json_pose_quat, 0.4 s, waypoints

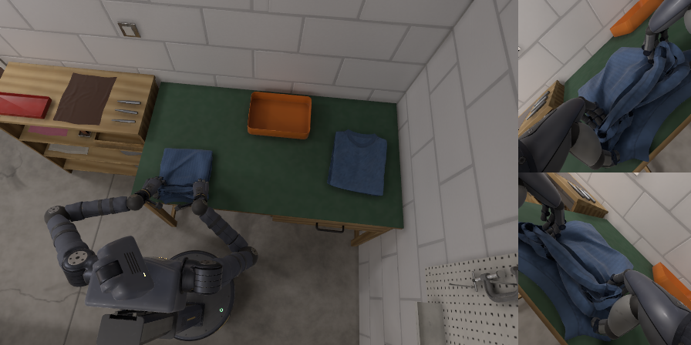R 492 -78 822, 14 4 -99, 96 24 15, 50, tips 15 16 124, 21 78 125, 4 82 125, -13 76 121, -27 75 109. L 491 121 821, 13 -3 -99, -96 23 -14, 55, tips 15 -7 124, 21 -78 126, 4 -77 125, -12 -75 122, -28 -76 109. Base. Camera 25 -410 2361, 36 2 -93, 7 -100 0
{"right": {"position": [0.492, -0.078, 0.822], "rotation": [0.045, 0.614, 0.786, 0.058], "gripper": 0.050, "thumb": [0.015, 0.016, 0.124], "index": [0.021, 0.078, 0.125], "middle": [0.004, 0.082, 0.125], "ring": [-0.013, 0.076, 0.121], "little": [-0.027, 0.075, 0.109]}, "left": {"position": [0.491, 0.121, 0.821], "rotation": [0.042, -0.618, 0.783, -0.054], "gripper": 0.055, "thumb": [0.015, -0.007, 0.124], "index": [0.021, -0.078, 0.126], "middle": [0.004, -0.077, 0.125], "ring": [-0.012, -0.075, 0.122], "little": [-0.028, -0.076, 0.109]}, "base": [0.000, 0.000, 0.000]}

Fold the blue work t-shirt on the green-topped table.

{"right": {"position": [0.492, -0.078, 0.820], "rotation": [0.043, 0.614, 0.786, 0.056], "gripper": 0.027, "thumb": [0.015, 0.022, 0.124], "index": [0.021, 0.071, 0.125], "middle": [0.004, 0.076, 0.125], "ring": [-0.013, 0.068, 0.122], "little": [-0.027, 0.067, 0.109]}, "left": {"position": [0.492, 0.122, 0.818], "rotation": [0.043, -0.617, 0.783, -0.055], "gripper": 0.036, "thumb": [0.015, -0.008, 0.124], "index": [0.021, -0.069, 0.126], "middle": [0.004, -0.069, 0.126], "ring": [-0.012, -0.067, 0.122], "little": [-0.028, -0.068, 0.109]}}
